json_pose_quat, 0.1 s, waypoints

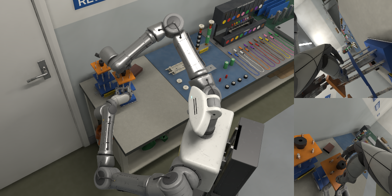R 595 -325 251, 0 0 -100, -21 -98 0, 69, tips 12 8 134, 26 94 136, 7 94 135, -11 44 71. L 575 -288 156, 43 -90 -9, 90 43 0, 9, tips 17 -32 122, 18 -69 124, 7 -47 80, -11 -43 71. Base. Camera 58 633 1362, 23 -58 -78, -92 -38 1
{"right": {"position": [0.595, -0.325, 0.251], "rotation": [0.002, -0.994, 0.107, 0.001], "gripper": 0.069, "thumb": [0.012, 0.008, 0.134], "index": [0.026, 0.094, 0.136], "middle": [0.007, 0.094, 0.135], "ring": [-0.011, 0.044, 0.071]}, "left": {"position": [0.575, -0.288, 0.156], "rotation": [0.570, 0.396, 0.624, -0.360], "gripper": 0.009, "thumb": [0.017, -0.032, 0.122], "index": [0.018, -0.069, 0.124], "middle": [0.007, -0.047, 0.080], "ring": [-0.011, -0.043, 0.071]}, "base": [0.000, 0.000, 0.000]}

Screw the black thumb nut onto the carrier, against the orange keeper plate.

{"right": {"position": [0.583, -0.335, 0.301], "rotation": [0.000, -0.995, 0.104, -0.002], "gripper": 0.070, "index": [0.025, 0.094, 0.135], "middle": [0.007, 0.094, 0.136], "ring": [-0.011, 0.043, 0.071]}, "left": {"position": [0.553, -0.239, 0.160], "thumb": [0.017, -0.033, 0.122], "index": [0.018, -0.069, 0.123], "middle": [0.007, -0.047, 0.079], "ring": [-0.011, -0.044, 0.070]}}
